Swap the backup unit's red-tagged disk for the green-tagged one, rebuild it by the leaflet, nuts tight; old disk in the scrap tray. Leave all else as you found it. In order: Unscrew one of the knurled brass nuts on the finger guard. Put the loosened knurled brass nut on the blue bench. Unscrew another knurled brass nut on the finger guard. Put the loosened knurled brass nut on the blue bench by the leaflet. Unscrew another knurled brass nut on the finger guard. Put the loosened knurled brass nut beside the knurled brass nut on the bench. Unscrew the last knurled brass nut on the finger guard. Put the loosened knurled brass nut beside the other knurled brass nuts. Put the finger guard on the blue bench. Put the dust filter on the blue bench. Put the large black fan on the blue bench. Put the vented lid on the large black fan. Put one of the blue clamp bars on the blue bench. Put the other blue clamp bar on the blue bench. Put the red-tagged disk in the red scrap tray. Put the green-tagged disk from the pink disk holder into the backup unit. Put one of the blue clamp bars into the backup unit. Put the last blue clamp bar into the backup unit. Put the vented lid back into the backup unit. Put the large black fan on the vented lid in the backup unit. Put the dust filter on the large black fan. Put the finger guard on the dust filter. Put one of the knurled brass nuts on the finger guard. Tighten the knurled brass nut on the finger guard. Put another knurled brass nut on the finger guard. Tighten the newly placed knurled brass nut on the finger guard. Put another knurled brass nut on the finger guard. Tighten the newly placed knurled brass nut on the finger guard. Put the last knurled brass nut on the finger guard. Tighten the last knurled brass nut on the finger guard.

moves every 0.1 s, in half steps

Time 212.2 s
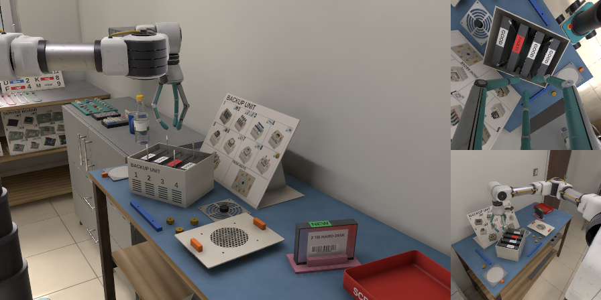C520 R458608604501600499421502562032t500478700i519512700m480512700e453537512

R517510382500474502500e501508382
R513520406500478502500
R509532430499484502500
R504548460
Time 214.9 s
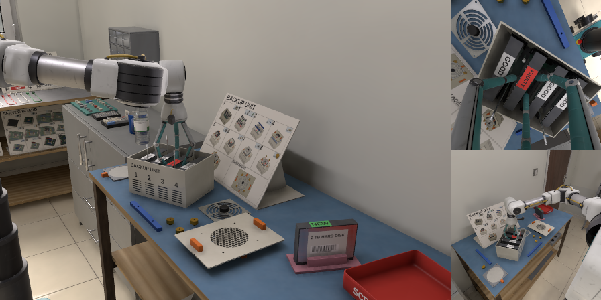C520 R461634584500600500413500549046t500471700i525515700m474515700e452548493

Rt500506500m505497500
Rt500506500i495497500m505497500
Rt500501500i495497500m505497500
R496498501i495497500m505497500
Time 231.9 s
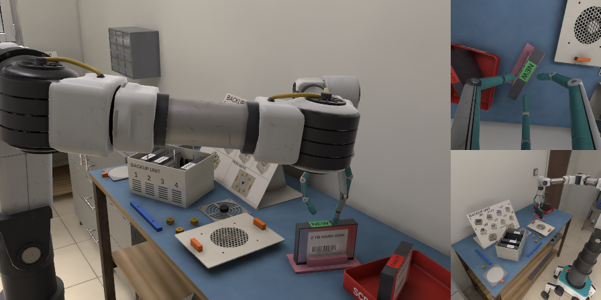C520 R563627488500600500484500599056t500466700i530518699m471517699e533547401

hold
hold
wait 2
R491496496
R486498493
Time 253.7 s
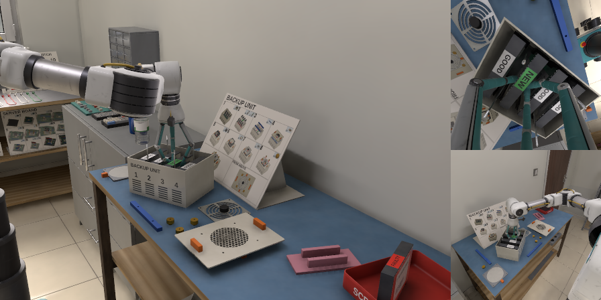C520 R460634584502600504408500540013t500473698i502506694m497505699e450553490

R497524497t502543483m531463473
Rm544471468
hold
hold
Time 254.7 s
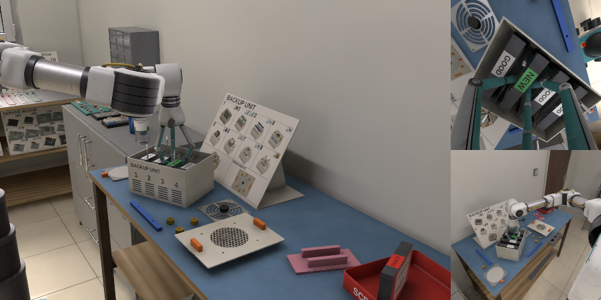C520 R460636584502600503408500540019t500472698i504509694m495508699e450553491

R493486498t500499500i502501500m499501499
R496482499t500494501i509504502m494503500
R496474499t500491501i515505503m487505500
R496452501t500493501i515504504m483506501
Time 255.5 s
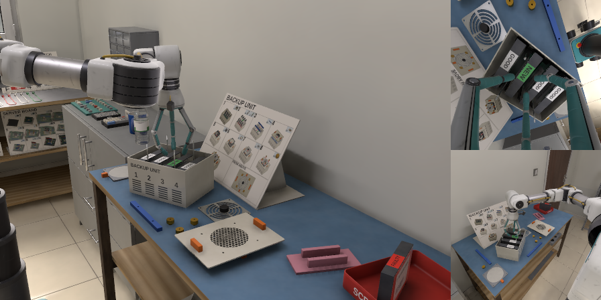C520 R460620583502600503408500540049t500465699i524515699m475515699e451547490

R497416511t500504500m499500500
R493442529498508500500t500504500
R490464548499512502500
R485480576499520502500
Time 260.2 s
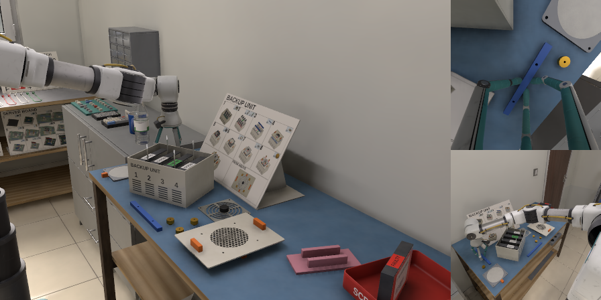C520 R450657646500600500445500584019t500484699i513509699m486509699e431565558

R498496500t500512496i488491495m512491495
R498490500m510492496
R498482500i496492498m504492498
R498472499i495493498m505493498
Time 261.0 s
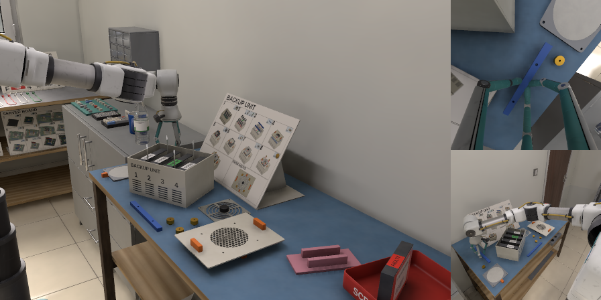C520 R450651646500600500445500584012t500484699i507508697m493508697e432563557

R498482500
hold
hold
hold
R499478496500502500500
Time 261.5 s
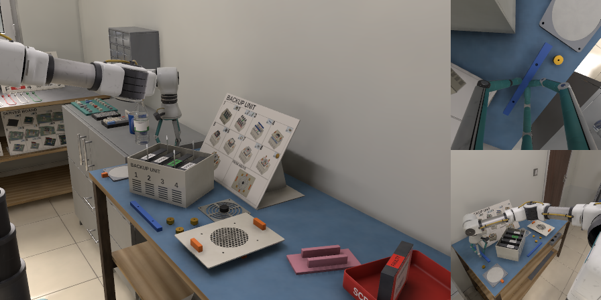C520 R450650646500600500445500584012t500484699i507508697m493508697e433562556

R500458492500504500500
R501432487500508500500
R500412484498510500500
R503388481498514500500e526444481
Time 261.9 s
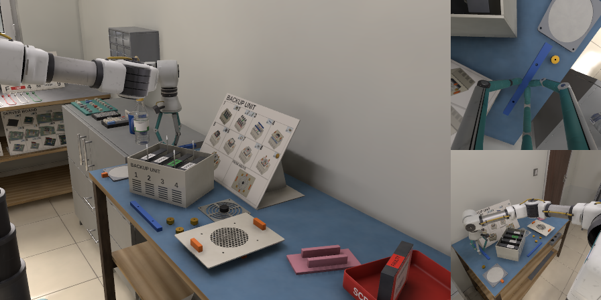C520 R451641644500600500448500586012t500484699i507508697m493508697e436558554

R505372478497516503500e524436481
R504364476496516501500e522430482
R504368476496516501500e518432481
R502384477498516500500
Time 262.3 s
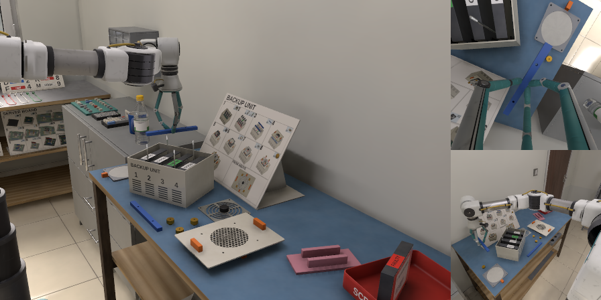C520 R452620641500600499456501590012t500484699i507508697m493508697e440547550

R504406476498516500500
R504434474498518500500
R508458467498522500500
R512480449498534500500
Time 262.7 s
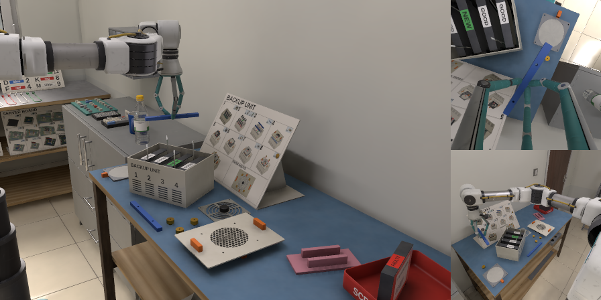C520 R453608636500600498465502594012t500484699i507508697m493508697e442541546

R517490430498546500500
R526498402496564501500
R532500382496578499500e536508392
R533504374496584499500e534504382
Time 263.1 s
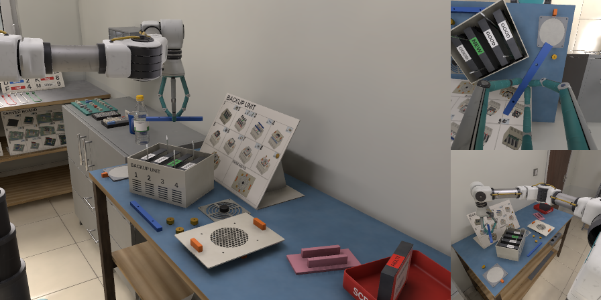C520 R457607622499600497496503600012t500484699i507508697m493508697e448542533

R532504376496584499500
R528506392496574499500
R523508412496562499500
R514514441498542499500
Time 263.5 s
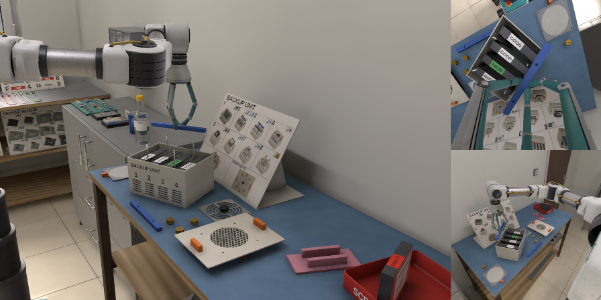C520 R463609603498600496539504592012t500484699i507508697m493508697e452543516

R507518463498526499500
R502518483
R500514494
R498508500
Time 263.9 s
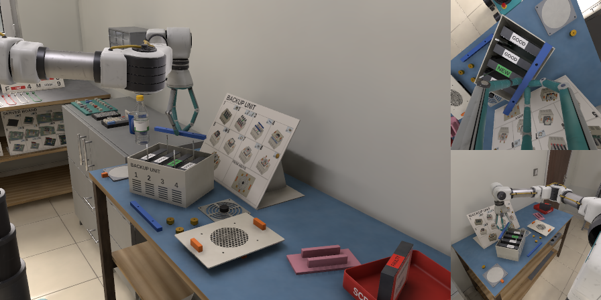C520 R464612599498600495549505587012t500484699i507508697m493508697e452545511

hold
hold
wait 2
R496498499
R496502499
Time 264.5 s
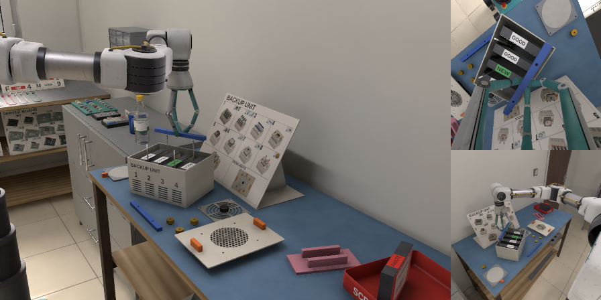C520 R464612599498600495549505587012t500484699i507508697m493508697e452545511

R496504499
R496506501
R498504500
R498504500
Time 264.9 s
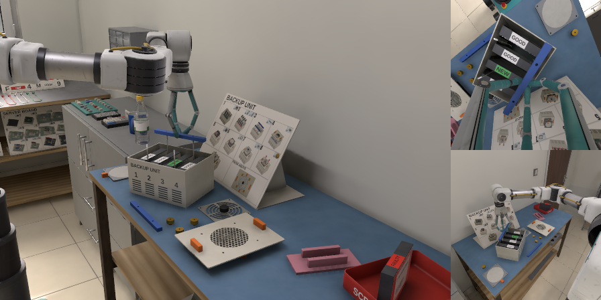C520 R464613599498600495549505587012t500484699i507508697m493508697e452546511

R498506500
R496510501
R496512501
R496512501502500500500
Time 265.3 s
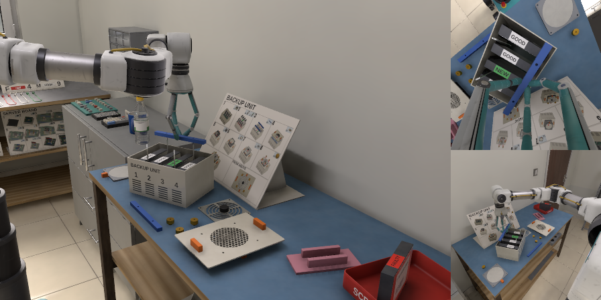C520 R464615599498600495549505587012t500484699i507508697m493508697e452547511

R498512500
R498512499
R498512500
R496512501
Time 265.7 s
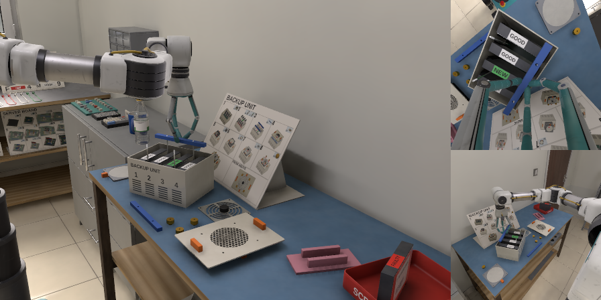C520 R464618599498600496549504587012t500484699i507508697m493508697e452548511

R496512501
R496512501
R498512500
R498512500
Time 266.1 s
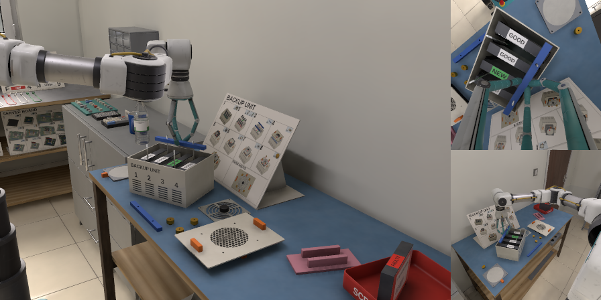C520 R464620599498600496549504587012t500484699i507508697m493508697e451549511

R498512500
R496512501
R496512501
R496512501
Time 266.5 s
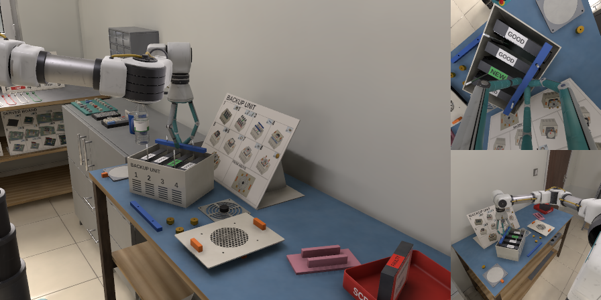C520 R464623599498600496549504587012t500484699i507508697m493508697e451550511

R496512501
R496512501
R496512501
R498512500
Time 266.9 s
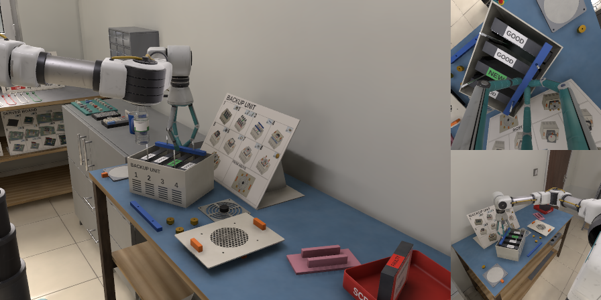C520 R464625599498600496549504587012t500484699i507508697m493508697e451552511

R498512500
R498512499
R496512499
R496512499
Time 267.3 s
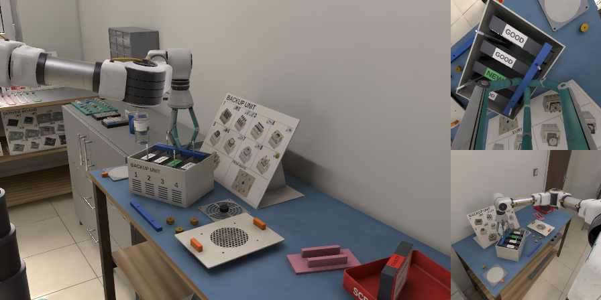C520 R464627599498600496549504587012t500484699i507508697m493508697e451553511

R496510501
hold
hold
hold
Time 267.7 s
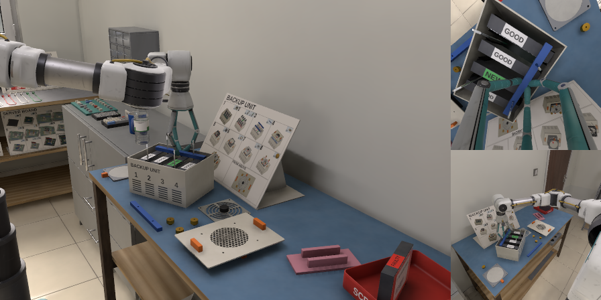C520 R464629599498600496549504587012t500484699i507508697m493508697e451554511

R498498500t500508498i496494498m504494498
Rt500503499i499498499m501498499
Rt500499500i501500500m499500500
R496496501t500499500i501501500m499501500
R496480501t500499500i502501500m498501500
R496460501t500498500i502501500m497501500e504478499
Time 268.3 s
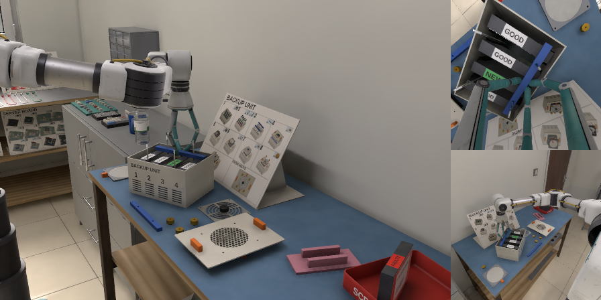C520 R464628599498600496549504587017t500482699i509510697m491510697e451554511

R498436500t500496500i506502501m494502501e505466497
R498420499i508502501m493502501e505460497
R498414499i507501502m493501502e505458495
R495420497500502500500i505500501
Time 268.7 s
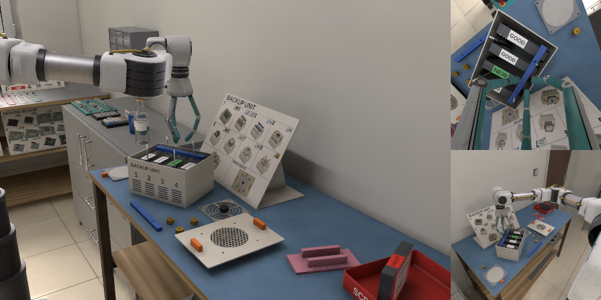C520 R464616599498600496549504587029t500478699i517512699m483511699e452548510

R492436486500504500500m497500501
R486454471500508500500
R478472446500512500500i501500500
R470484425502518500500
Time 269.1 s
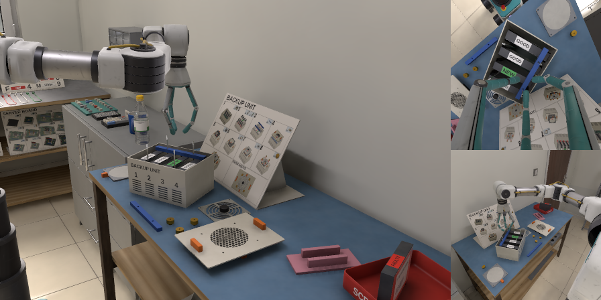C520 R463609595498600497552504585031t500478699i519511699m481511699e452544506

R460490401502524500500
R454494384502528500500
R452498378500530500500
R453500382500530500500
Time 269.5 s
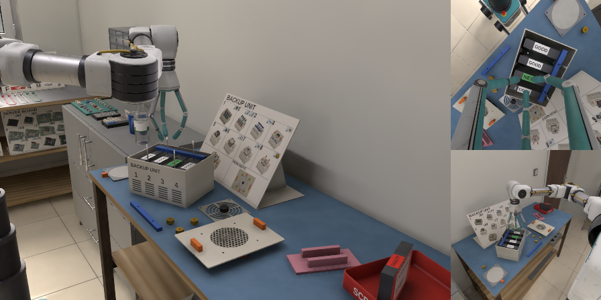C520 R455608575499600499566502575031t500478699i519511699m481511699e451544487

R458510395500526500500
R462522409500522500500
R468542424498518500500e472506416
R473560435498516500500
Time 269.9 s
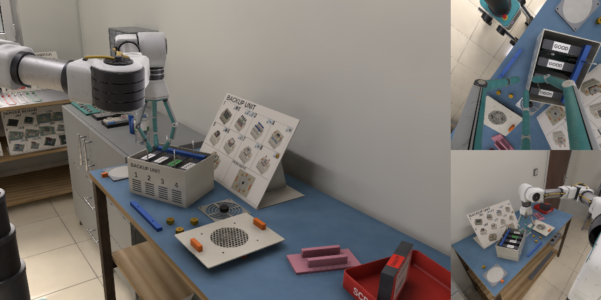C520 R450612560499600499575501567031t500478699i519511699m481511699e446545471

R475584442500514500500
R477602444500514500500
R477614444501514498500
R476616446501514498500
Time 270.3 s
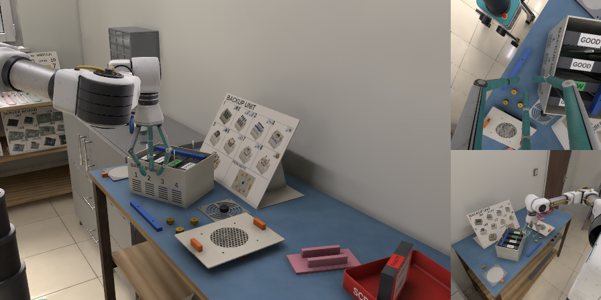C520 R447629551499600499580501560031t500478699i519511699m481511699e442550461

R479606452501512498500
R481590459502510500500
R486566469502508500500
R488548478
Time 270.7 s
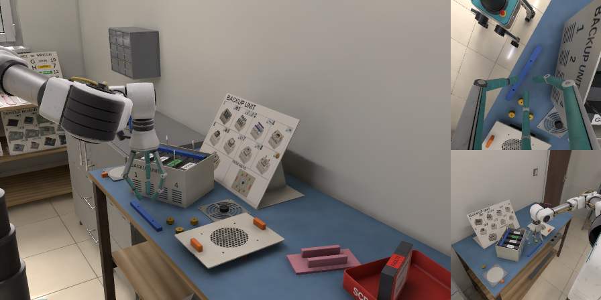C520 R444644544499600500583500556031t500478699i519511699m481511699e437555455

R492528486
R494518491500502500500
hold
hold
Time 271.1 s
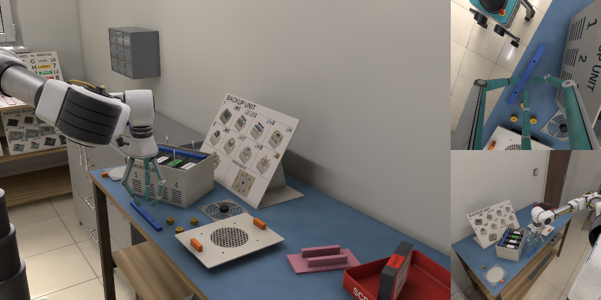C520 R444647543499600500584500555031t500478699i519511699m481511699e436556453

hold
R496498501
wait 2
R496506501t500494500i505503500m495503500
R496514501t500493500i506503500m493503500
R496526499
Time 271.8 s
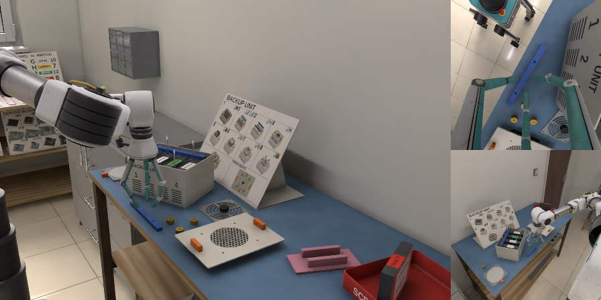C520 R443648543499600500584500555039t500474699i522513699m478513699e436557453

R496534501500498498500t500498500i502501500
R496536501
R496536501e499510502
R498528500e498506500
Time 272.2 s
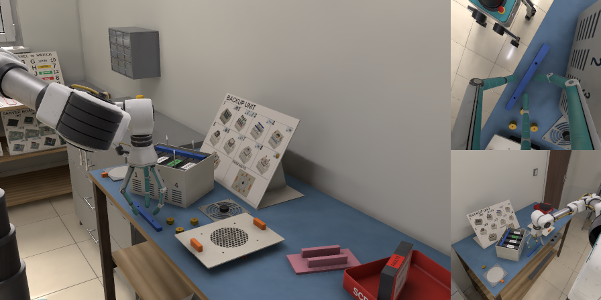C520 R443654543500600500583500555046t500471699i525515699m474514699e436559454

R498520500
R498510500
hold
hold
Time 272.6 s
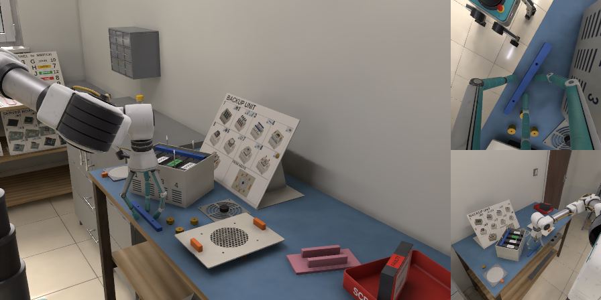C520 R443657543500600500583500555046t500471699i525515699m474514699e436560455

hold
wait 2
Rt500506500i496497500m505498500
Rt500511500i491495500m510495500
Rt500512500i490494500m510494500
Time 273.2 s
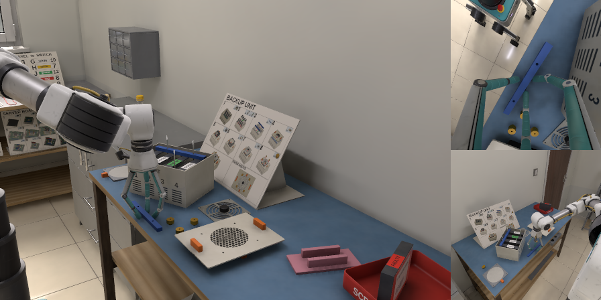C520 R443657542500600500583500555030t500480700i519511699m481511699e436560455

Rt500501500i499500500m501499500
Rt500505498i494496498m506496498
Rt500510497i488493496m512493496
Rt500512496i486492495m514492495
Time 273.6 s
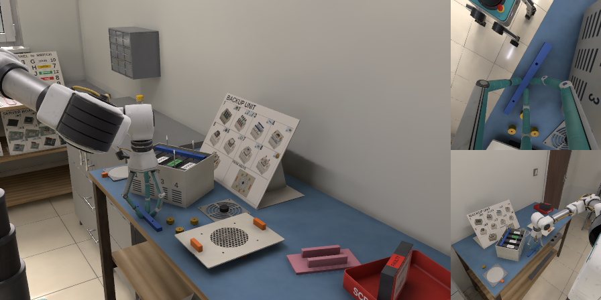C520 R443657542500600500583500555016t500483699i511508698m490508698e436560455

Rt500511497i491493497m509493497
R498496500t500512496i496493498m503492498
R498490500t500511497i499492499m501492499
R498482500i499491499m501491499
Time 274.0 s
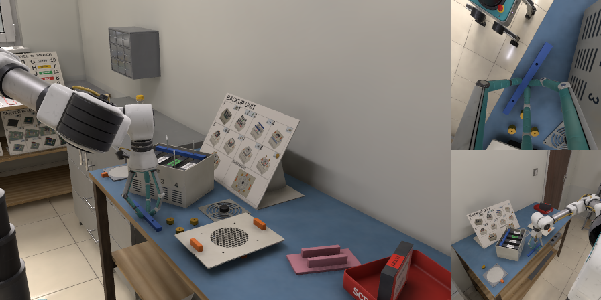C520 R443657542500600500583500555013t500484698i508508697m492508697e436560455

R496474501
R496468501
R497466503i494494497m506494497
R499468502
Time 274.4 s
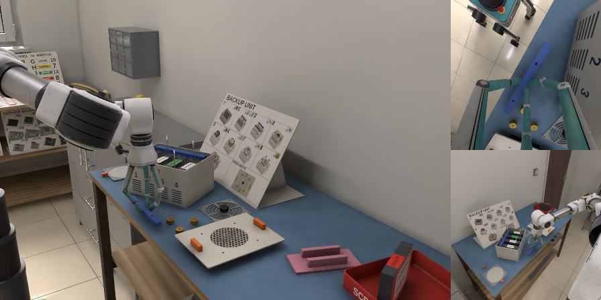C520 R443653542500600500583500555012t500483699i508507697m492507698e436558454

R498476500
R498484500
hold
hold
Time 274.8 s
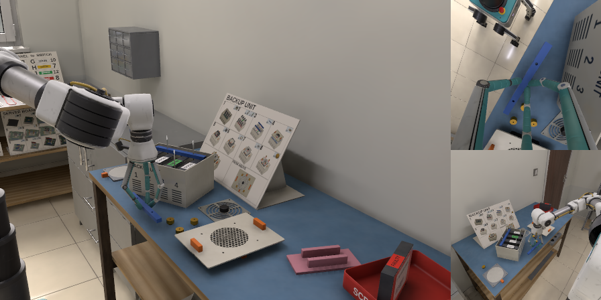C520 R443650542500600500583500555012t500483699i507508697m493508697e436557453

hold
R498478509500498500500
R500458516498494500500
R503432526498490500500
R505414534498488500500
